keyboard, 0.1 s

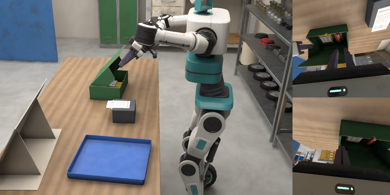R -138 745 1911, -74 66 10, -15 -2 -99, 2. L -118 653 1705, -58 80 14, -16 5 -99, 24. Base. Camera 868, 1 45 89, 100 -2 0

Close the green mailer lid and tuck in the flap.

R> x2 L> d7 r14 w14 i1 e1 l2
